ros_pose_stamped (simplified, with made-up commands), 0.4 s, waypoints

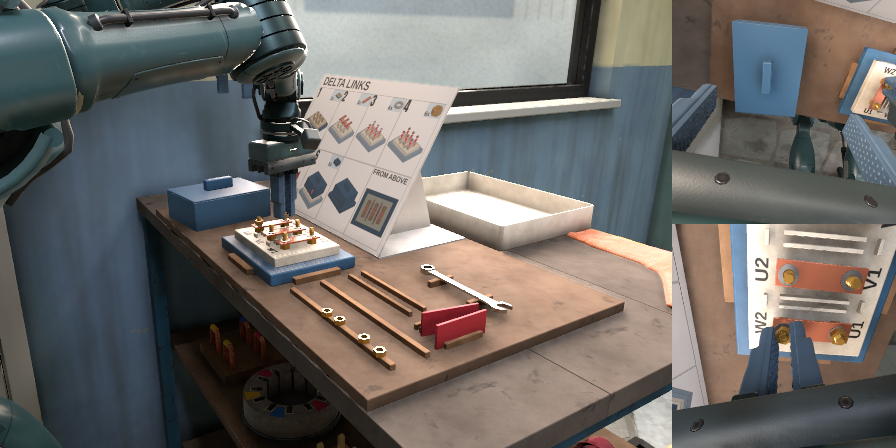R 495 119 80, 0 0 -100, -95 -30 0, 12. L 498 321 266, 0 0 -100, 0 -100 0, 110. Base. Camera 79 -711 355, 50 81 -31, 85 -53 0
right_pose: {position: {x: 0.4950, y: 0.1189, z: 0.0803}, orientation: {x: -0.807, y: 0.591, z: -0.001, w: 0.002}}
right_gripper: {position: 0.0119}
left_pose: {position: {x: 0.4984, y: 0.3207, z: 0.2656}, orientation: {x: 1.000, y: 0.000, z: 0.000, w: 0.000}}
left_gripper: {position: 0.1100}
base: {forward: 0.0000, left: 0.0000, turn_left: 0.000}

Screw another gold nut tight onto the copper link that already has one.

right_pose: {position: {x: 0.4957, y: 0.1182, z: 0.0805}, orientation: {x: -0.649, y: 0.761, z: -0.001, w: 0.001}}
right_gripper: {position: 0.0269}
left_pose: {position: {x: 0.4984, y: 0.3206, z: 0.2656}, orientation: {x: 1.000, y: 0.000, z: 0.000, w: 0.000}}
base: {forward: -0.0001, left: -0.0002, turn_left: 0.000}
